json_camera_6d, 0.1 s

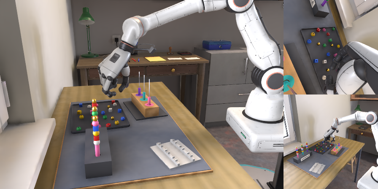R -109 -5 1060, -1 79 62, -70 43 -57, 7, tips 24 46 155, 25 87 156, 9 62 105, -14 57 94, -30 55 85. Base. Camera 427, 0 -94 -33
{"arm": {"position": [-0.109, -0.005, 1.060], "rotation": [0.714, 0.440, -0.545, -0.700, 0.434, -0.568], "gripper": 0.007, "thumb": [0.024, 0.046, 0.155], "index": [0.025, 0.087, 0.156], "middle": [0.009, 0.062, 0.105], "ring": [-0.014, 0.057, 0.094], "little": [-0.030, 0.055, 0.085]}, "base": [0.000, 0.000, 0.000]}

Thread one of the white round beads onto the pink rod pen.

{"arm": {"position": [-0.114, -0.002, 1.067], "rotation": [0.773, 0.373, -0.513, -0.634, 0.427, -0.645], "gripper": 0.007, "thumb": [0.024, 0.046, 0.155], "index": [0.025, 0.087, 0.157], "middle": [0.009, 0.062, 0.105], "ring": [-0.014, 0.057, 0.094], "little": [-0.030, 0.056, 0.085]}, "base": [0.000, 0.000, 0.000]}
